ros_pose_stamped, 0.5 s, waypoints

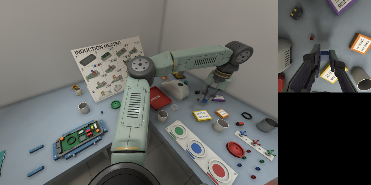R 483 -495 64, 0 0 -100, -90 -43 0, 18. Base. Camera 234 -27 468, 69 -24 -68, -32 -95 0
pose: {position: {x: 0.4833, y: -0.4952, z: 0.0636}, orientation: {x: 0.846, y: -0.533, z: 0.002, w: 0.000}}
gripper: {position: 0.0182}
base: {forward: 0.0000, left: 0.0000, turn_left: 0.000}

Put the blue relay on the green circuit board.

pose: {position: {x: 0.4933, y: -0.3781, z: 0.1129}, orientation: {x: 0.906, y: -0.424, z: -0.001, w: 0.000}}
gripper: {position: 0.0145}
base: {forward: -0.0001, left: -0.0001, turn_left: 0.000}
